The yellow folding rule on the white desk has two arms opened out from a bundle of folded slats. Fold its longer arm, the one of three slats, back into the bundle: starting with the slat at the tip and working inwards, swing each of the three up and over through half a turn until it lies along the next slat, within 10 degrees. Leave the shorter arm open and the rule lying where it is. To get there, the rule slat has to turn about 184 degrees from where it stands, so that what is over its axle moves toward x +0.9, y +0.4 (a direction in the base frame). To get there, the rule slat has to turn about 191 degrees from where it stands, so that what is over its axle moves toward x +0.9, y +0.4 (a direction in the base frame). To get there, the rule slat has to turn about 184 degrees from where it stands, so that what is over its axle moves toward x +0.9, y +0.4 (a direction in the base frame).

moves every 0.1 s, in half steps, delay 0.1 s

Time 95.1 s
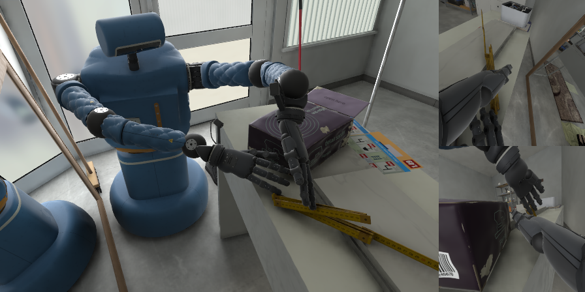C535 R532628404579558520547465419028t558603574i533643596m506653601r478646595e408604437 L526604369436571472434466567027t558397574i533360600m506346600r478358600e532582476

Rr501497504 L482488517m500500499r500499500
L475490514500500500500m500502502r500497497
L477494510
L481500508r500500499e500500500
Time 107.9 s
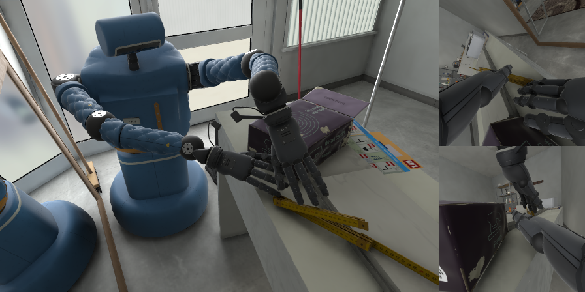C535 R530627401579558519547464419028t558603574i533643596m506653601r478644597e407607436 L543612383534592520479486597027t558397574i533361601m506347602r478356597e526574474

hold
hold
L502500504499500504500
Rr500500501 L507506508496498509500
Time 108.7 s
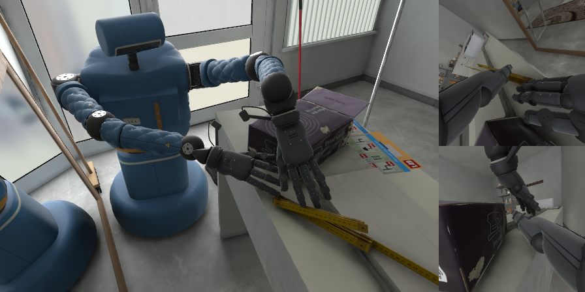C535 R530627401579558519547464419028t558603574i533643596m506653601r478645597e407607436 L545615383524596516482489598027t558397574i533360600m506347602r478356597e530576476

Rr500499500 L507512498498506516500i500497495
Rr500499501 L506512499498504516500i500497495
Rr500500499 L503510500499502512500i500497495
L502506501498502509500i500497495
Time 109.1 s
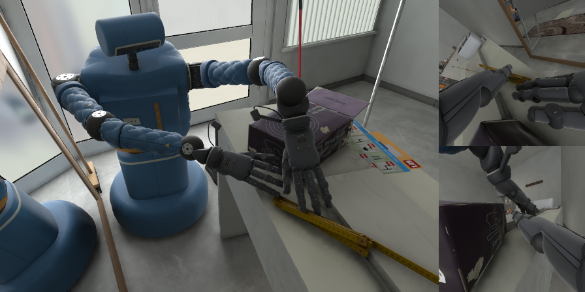C535 R530627401579558519546464419028t558603574i533643596m506653601r478644598e407607436 L546619382513598512488489599028t558397574i533359599m506347602r478356597e531580476

L499504502501502506500i500497495
Li500498495
Rr500501498 Li500498495
Rr500501497 Li500500497
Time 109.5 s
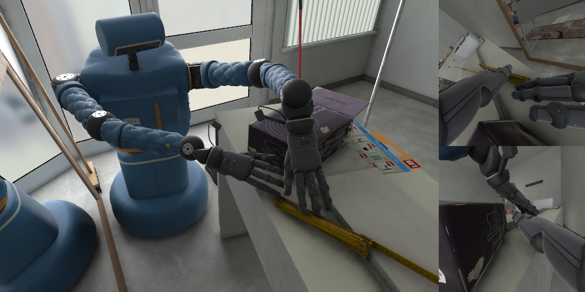C535 R530627401579558519546464419028t558603574i533643596m506653601r478644598e407607436 L546620381510599512490489599029t558397574i533357596m506347601r478356597e531582476

Rr500501497 L498496503i500501500
Rr500501496 L503496502501506498500i500502503
Rr500502495 L512496504501516496500i500501503
Rr500502494 L515496506504518488500i500501503
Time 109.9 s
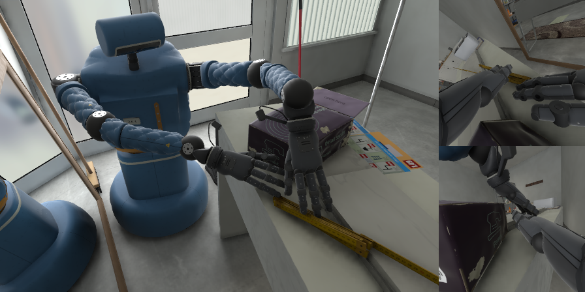C535 R530628401579558519547464419028t558603574i533643596m506653601r478645596e407607436 L547620381511599512493489599028t558397574i533358595m506347601r478356597e531582475

Rr500501496 L511496506508514479500
L503494502512510471500i500501502
Rr500499503 L500494503511506468500
Rr500499505 L498494503510502470500
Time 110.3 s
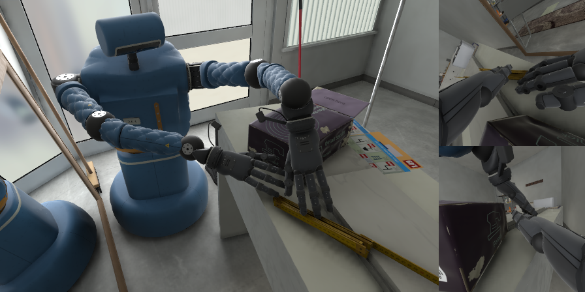C535 R530628401579558520547464419028t558603574i533643596m506653601r478646592e407607436 L550619381529594516501483599029t558397574i534356595m506347601r478356597e529581473

Rr500498505 L496496502510498473500i500502502
L493496502509496482500i500502502
L496498505506498492500i500502503
L499500504i500503504
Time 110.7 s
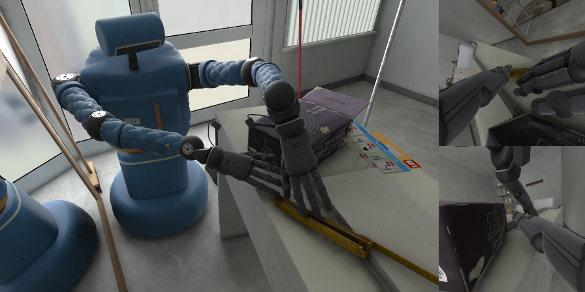C535 R530628401579558520547464419028t558603574i533643596m506653601r478645596e407607436 L550618381544588521498478598029t558397574i534356594m506347601r478356597e526579471

hold
Rr500499501 Li499504504
hold
Rr500499502 L498500506504498495500
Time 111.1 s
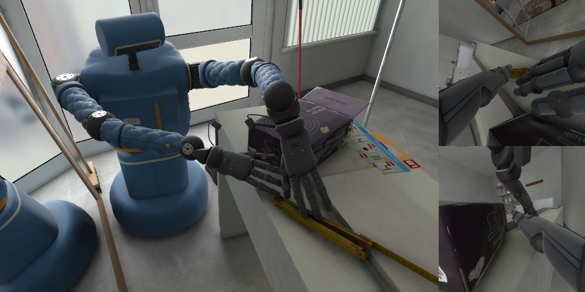C535 R530627401579558520547464419028t558603574i533643596m506653601r478644597e407607436 L550617381544587521498478598029t558397574i533357596m506347601r478356597e525579471

L496500505507498490500m500501501
L495498504510498487500
Rr500500501 L495498504510498487500
Rr500500499 L496500505507498490500
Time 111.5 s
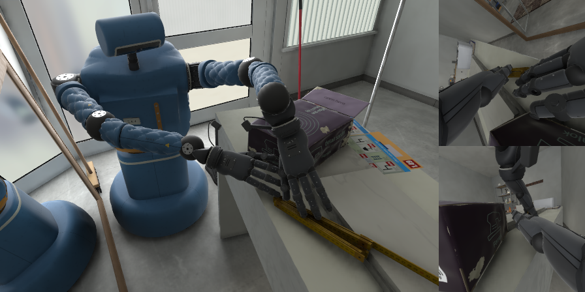C535 R530627401579558520547464419028t558603574i533643596m506653601r478644597e407607436 L550617381550583524496475597029t558397574i533357596m506347601r478356597e523579470

Rr500499501
Rr500499501 Lm500502502
Rr500501499 L499502504i500502503
hold
hold
